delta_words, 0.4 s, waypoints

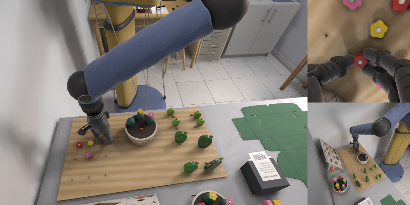R -196 704 395, 0 100 1, -71 0 70, 12, tips 0 -19 175, 15 16 177, -15 16 178. Base. Camera 740, 3 75 66, 100 -4 0

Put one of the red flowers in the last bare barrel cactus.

R right 66 up 91 away 29 tipaway 1 cw 1 tipleft 1 close 12t500519491i500485494m500484494 B500500500
